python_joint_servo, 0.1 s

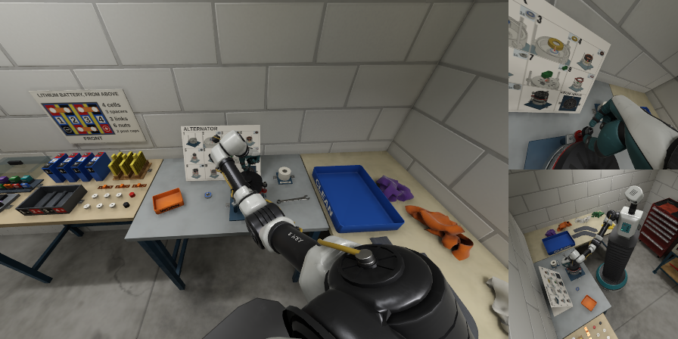R joints 43 10 62 -25 -87 59, 592 -416 181, -1 0 -100, 37 -93 0, 7, tips 15 31 124, 15 62 126, 6 44 74, -10 40 66, -21 39 60. Torso joints 443. Base. Head -37 41. Camera 60 -55 733, 60 -45 -66, -60 -80 0
arm.servo_j([0.744, 0.181, 1.088, -0.432, -1.519, 1.036])
arm.gripper.move(0.007)
arm.move_thumb(0.015, 0.031, 0.124)
arm.move_index(0.015, 0.062, 0.126)
arm.move_middle(0.006, 0.044, 0.074)
arm.move_ring(-0.010, 0.040, 0.066)
arm.move_little(-0.021, 0.039, 0.060)
torso.move(0.443)
base.move(0.000, 0.000, 0.000)
head.move(-0.647, 0.722)

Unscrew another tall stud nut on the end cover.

arm.servo_j([0.742, 0.182, 1.096, -0.427, -1.523, 1.025])
arm.gripper.move(0.001)
arm.move_thumb(0.015, 0.034, 0.124)
arm.move_index(0.016, 0.056, 0.126)
